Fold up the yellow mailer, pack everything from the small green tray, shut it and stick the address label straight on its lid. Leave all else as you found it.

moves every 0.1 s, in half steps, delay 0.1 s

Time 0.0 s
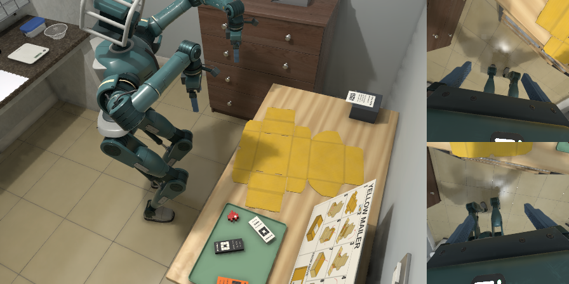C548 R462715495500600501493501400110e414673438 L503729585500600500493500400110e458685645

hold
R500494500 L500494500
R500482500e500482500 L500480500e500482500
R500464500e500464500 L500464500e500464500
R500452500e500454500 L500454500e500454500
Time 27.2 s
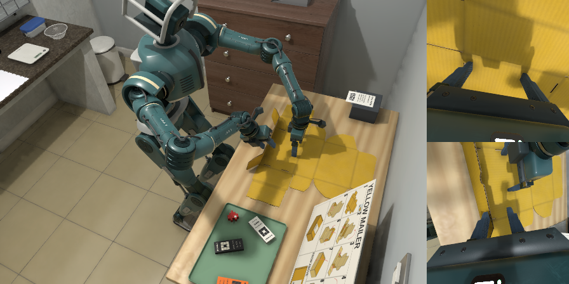C548 R526762472546588509584460463037e455689413 L561784488502600500459501409105e538709557

R437502505485510533500e521474516
R440510502486510531487e520484513
R444526497490506526500e517498512
R457550494494504519487e513512506
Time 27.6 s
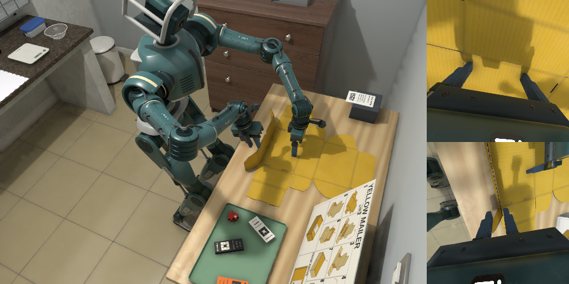C548 R512763473525597498588476460016e458686415 L561784488502600500459501409105e538709557

R473572492
R487580494499500502493
R495574496500500500500
R501554498
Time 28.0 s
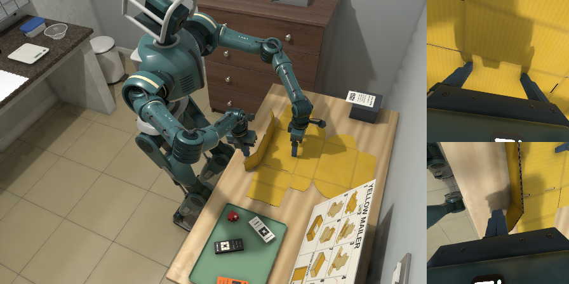C548 R507778472520598496589480459000e460694416 L561784488502600500459501409105e538709557

R503524499
hold
hold
hold
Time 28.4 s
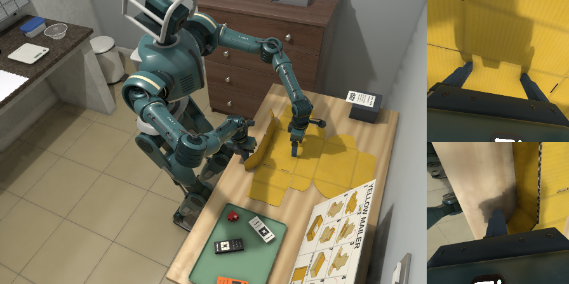C548 R507782471520598496589480459000e461696416 L561784488502600500459500409105e538709557

hold
hold
R501500498
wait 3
R502500477499500493500
R504498451496500485500
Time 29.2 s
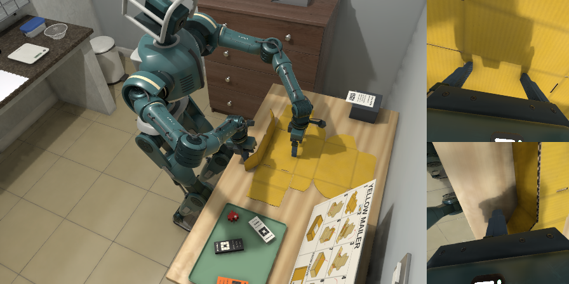C548 R507782470522597495589478459000e459696415 L561784488502600499459500409105e538709557

R515496441497500483500
R529498445500498485500e460492478
R540498454512496492500
R547498468525492498500
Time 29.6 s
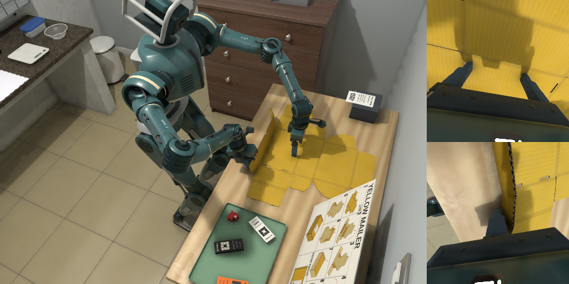C548 R512781458532595498587470460000e450695410 L561784488502600499459500409105e538709557

R549496484529492504500
R546496494530496511500
R547496508528498517500
R545498518526498520500
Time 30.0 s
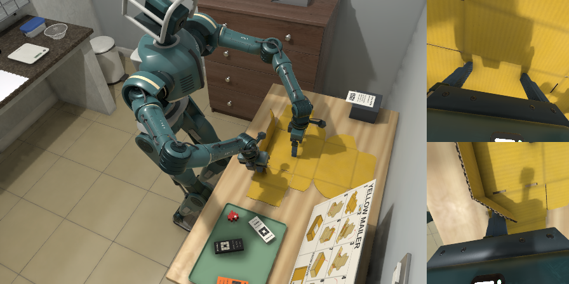C548 R522780457524595519590485458000e451696410 L561784488502600500459501409105e538709557

R540500533519498526500
R535500544510500526500
R523500552498500525500e569494546
R510502552488500523500
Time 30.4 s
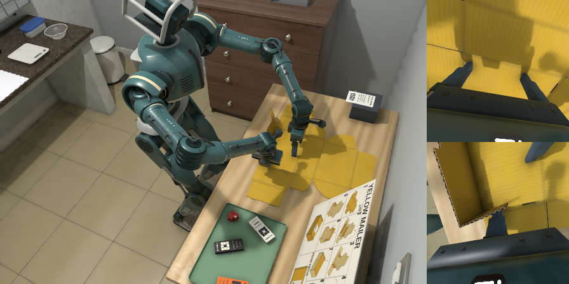C548 R528780466506596527591506459000e464698419 L561784488502600500459501409105e538709557

R497504547483498519500
R489506539482498516500
R493504521
R499502502497500501500
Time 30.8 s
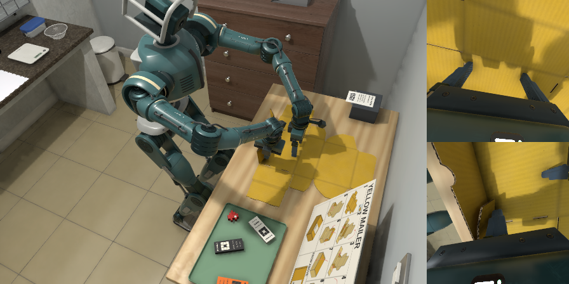C548 R527780474495599516590512459000e473696427 L561784488502600499459500409105e538709557

R507500475509500491500
R509498451519502482500
R495490432518504475500
R484482423508508473510e412488437
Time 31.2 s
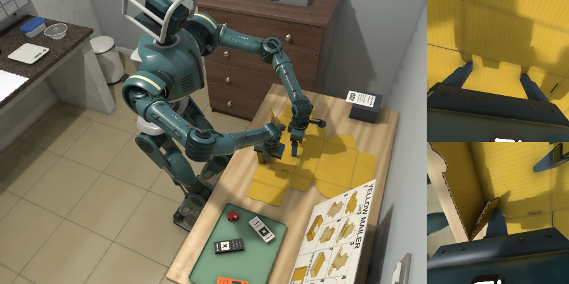C548 R527779465506597525591505458000e463697418 L561784488502600500459500409105e538709557

R486476428495524487508e442470463
R496476439489542504518e475468487
R512480453488552512500e503474503
R523486462490556513521e522478514
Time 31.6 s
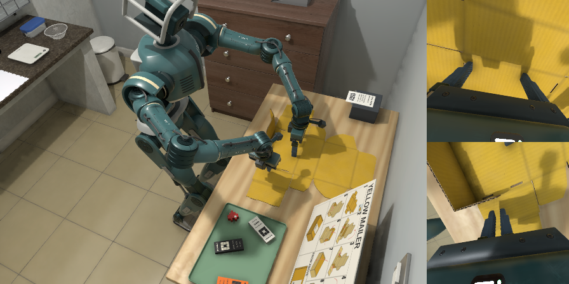C548 R526773452515597517576499435018e456691413 L561784488502600500459501409105e538709557

R534494473492556512500e530486520
R542498479494554508518e535492524
R546500481498554505500e536492527
R548500482498554504518e534498526
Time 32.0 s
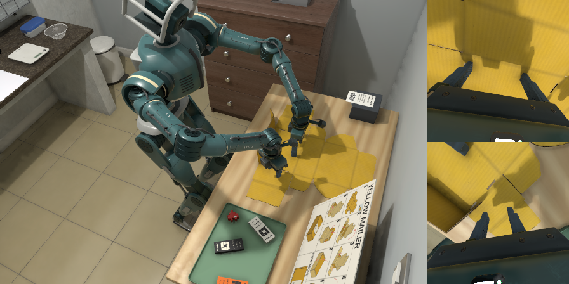C548 R534772447513599507544501410045e463689418 L561784488502600500459500409105e538709557

R547502484499554502500e532502525
R545506487502556501518
R547508488504556500500
R549510489506556501517
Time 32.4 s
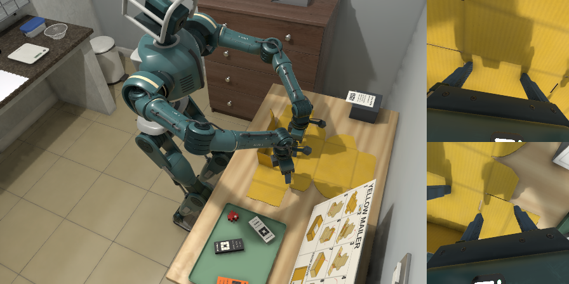C548 R544773444514599503503503400072e470691424 L561784488502600500459500409105e538709557

R549512489507558499500
R548516491506556496509
R541532492505544498500e527522532
R533544490503528497500e526530529
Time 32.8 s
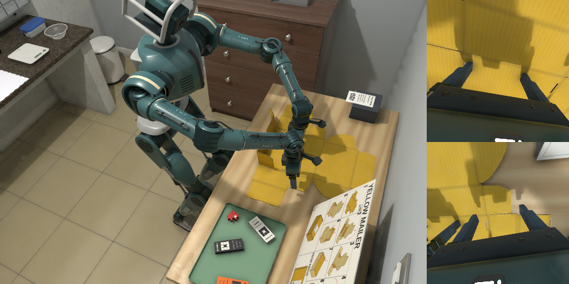C548 R554777442515599503464508407090e476696430 L561784488502600500459500409105e538709557

R520546494501514498500 L494532508
R510538498 L498534505
R507520503
R509510510
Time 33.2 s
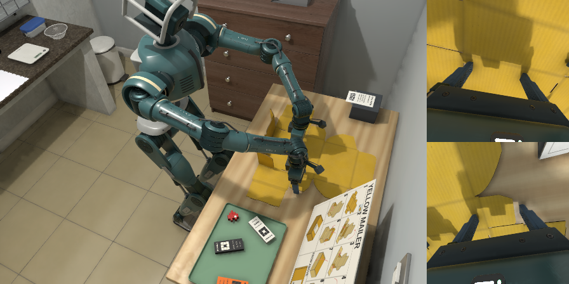C548 R556783441516599501458508410090e479701434 L561784488501600500458500409104e538710556

R510510517
R511508520
hold
hold
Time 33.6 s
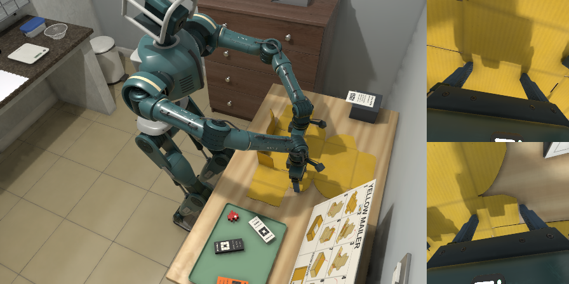C548 R557784443516599500458507409090e480701435 L561784488501600500458500409104e538710556

R504508506
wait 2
R507508510
R508506512
R507498514
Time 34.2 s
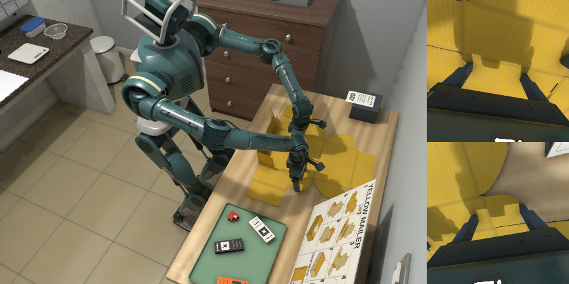C548 R557784444516599500458507410091e480701436 L561784488501600500458500409104e538710556

R509488515
R511476520
R514470524
R515466531
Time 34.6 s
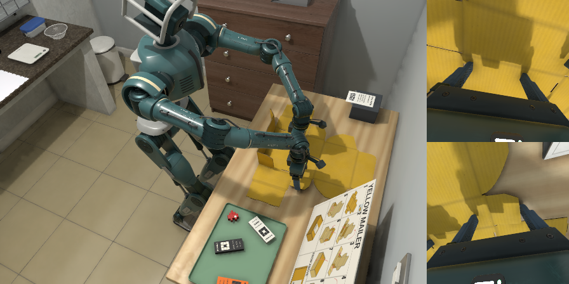C548 R558779444515599500458506410092e480699436 L561784488501600500458500409104e538710556

R519466537
R522472545
R522480545508498497494
R512482523517498492500e492486488
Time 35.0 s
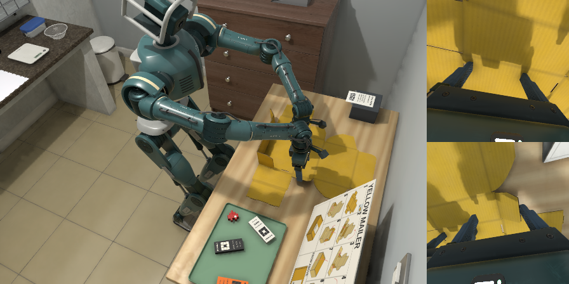C548 R560770450515599499457506410089e482694438 L561784488502600500458501409104e538710556

R498486495527498488488e468496453
R484496462538498484500e444518425
R477506448543498482491e432534422
R478522446544500480500e437552435
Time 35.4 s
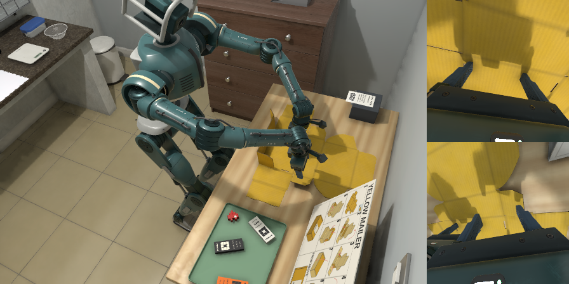C548 R557768444525594523461531414069e472697426 L561784488501600500458500409104e538710556

R483534455544500480493
R487544466539500482500
R493546477532500486500
R499532488519500491500
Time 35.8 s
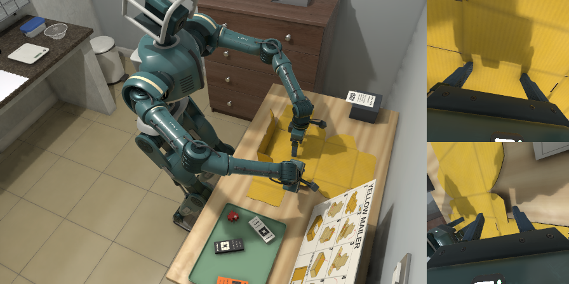C548 R554776437537580547466559427062e463711419 L561784488501600500458500409104e538710556

hold
hold
hold
hold
hold
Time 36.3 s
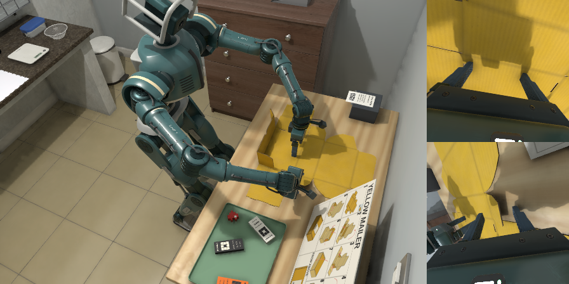C548 R554777436538578549468562428062e462713419 L561784488501600500458500409104e538710556

R503506499
hold
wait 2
R513496521
R524486544499500502497
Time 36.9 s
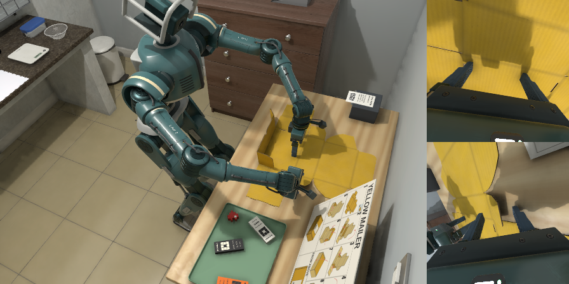C548 R554777437538578549467562428062e463713419 L561784488501600500458500409104e538710556

R529474557497500503500
R531466558494502504497e530464516
R535478568491500505500e538466528
R536498573491500505497e543480537
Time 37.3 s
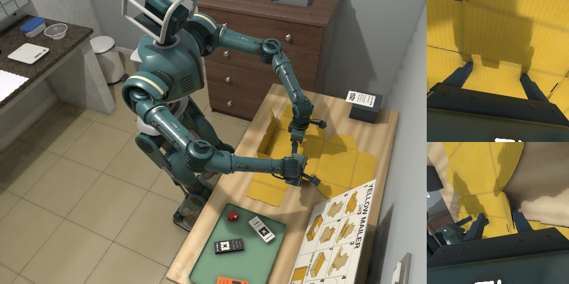C548 R560771449537581546466558426056e469706423 L561784488501600500458500409104e538710556

R533524565494500504500
R527540552497500501497
R521546536
R514540524502500501497
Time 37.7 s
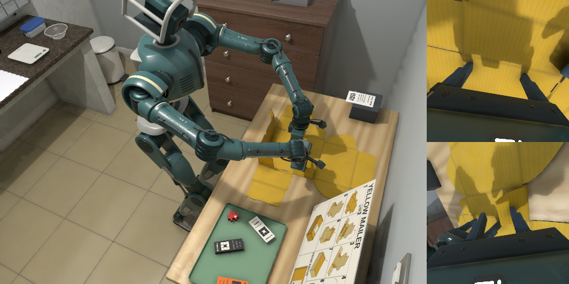C548 R566776462535583543465554424051e476709431 L561784488501600500458500409104e538710556

R509526510
R505514502499500502497
R502498490489500506500
R501482478475500511497
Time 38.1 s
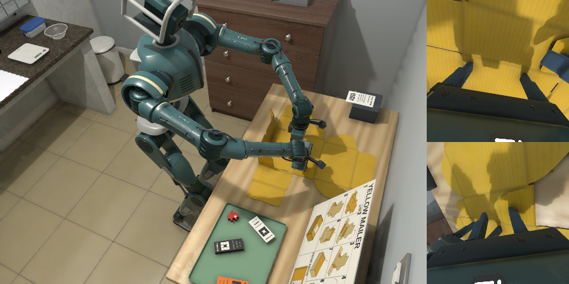C548 R567778464534584541464552423045e478709434 L561784488501600500458501409104e538710556

R497474463468500514500
R493478457465500515497e516444518
R490488454464500517500
R490494454464500517497
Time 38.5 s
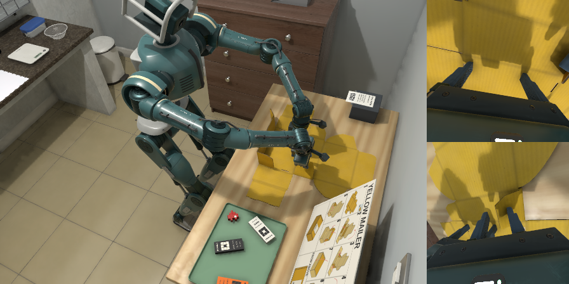C548 R565773457525595519460528413039e481698437 L561784488501600500458500409104e538709556

R488500453466500518500
R488500453469500517497
R493502471480500511500
R499504488492500503497
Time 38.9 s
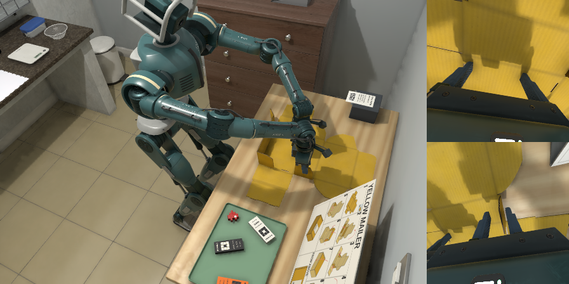C548 R562772448513599496458502409033e484695442 L561784488501600500458500409104e538709556

hold
R503504499500500500497
hold
R503504499501500503497
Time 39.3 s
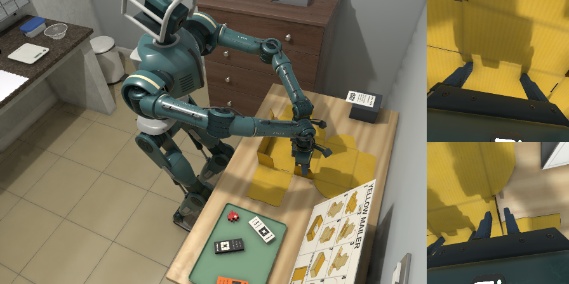C548 R562772447513599494458500409027e484695442 L561784488501600500458500409104e538709556

hold
R503504499500500500497
hold
R503502497500500500497
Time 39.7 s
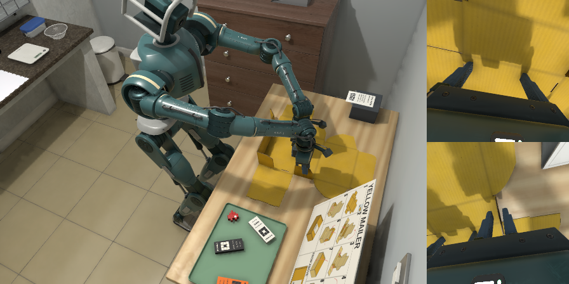C548 R562772448513599494458500409021e484695442 L561784488501600500458500409104e538709556

hold
R503504499502500501497
hold
R502504496500500500497
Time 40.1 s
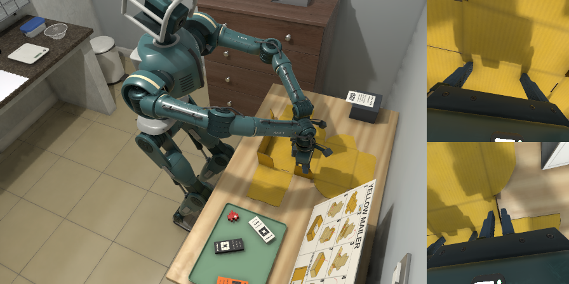C548 R562772448513599494458500409015e484695442 L561784488501600500458500409104e538709556

hold
R503504497500500500497
R503504499
R503504499500500500497
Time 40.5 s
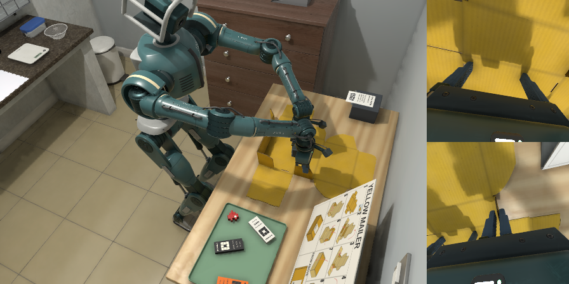C548 R562772447513599494458500409008e484695442 L561784488501600500458500409104e538709556

hold
hold
R503504497501500503497
hold
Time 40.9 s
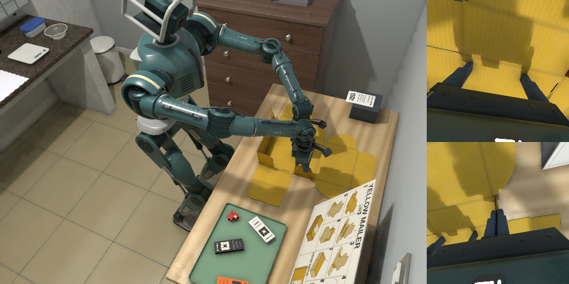C548 R562772447513599494458500409002e484695442 L561784488501600500458500409104e538709556

hold
R488496503498500499506 L497532507510500493500
R474490510499500497500 L497532507508500488500
R463488514499500497506e476456470 L498530510506500485500
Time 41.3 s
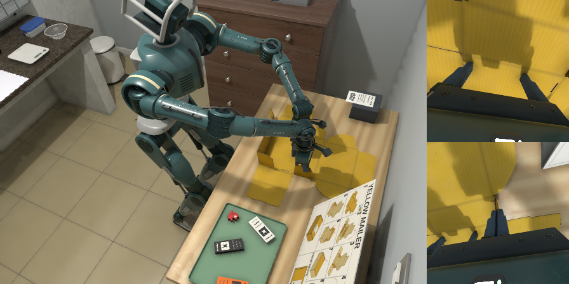C548 R561771448515599493458500409003e482692439 L561784488503600499458500409104e538709558

R458492516 L498530510506500485500
R454500519499498502500 L500528511506500485500
R454506521499498502500 L501528512506500485500
R453512523499498502500e480494476 L501526512506500485500
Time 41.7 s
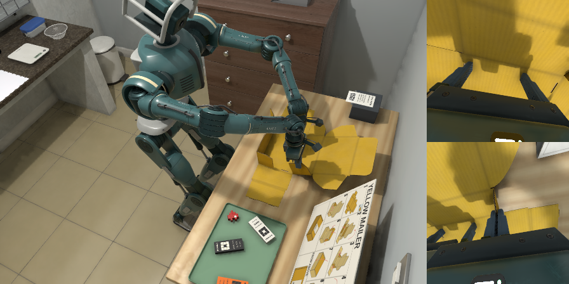C548 R553768451519598492458501409003e477684434 L561784488511599495457500409105e540708561

R454518521499498502500e482502477 L501526513508498486500
R456526520499500502500 L501526512509498491500
R459532519499500502500
R461540518498498504500e494516489
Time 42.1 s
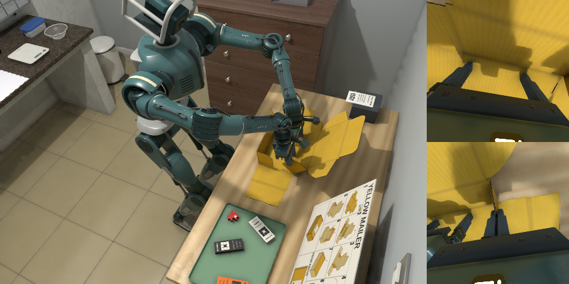C548 R546770455523597491457501410003e473683429 L561784488517598493458500409105e540707562

R462548516500498504500e495530487 L501522513510500498493
R470550513499500502500e496528489 L494500519507504499500
R476548509498500499500e500522496 L487472529500508500478
R485536504e501514498 L488446541487524499500
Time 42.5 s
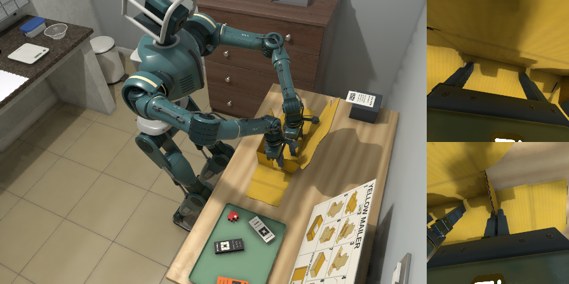C548 R539776458524597489458501409003e472687427 L560783490517598493457501410095e542705567

R493520501 L492432553475538498480
L495434561469548495500e507466637
L502434564468552494485
L511434564468554494500
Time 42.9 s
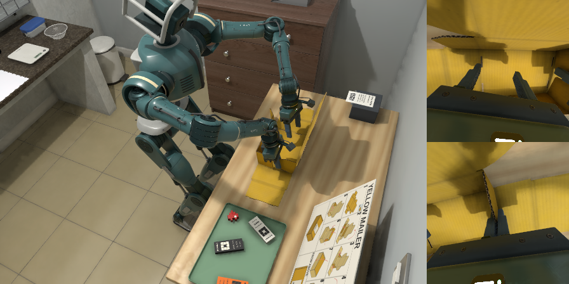C548 R538779459525596489458501409003e472687427 L558769502515594470433487427066e543699595

L520432564468554494491
L526434560468552494500
L530434555465552495494
L537436545466554494500
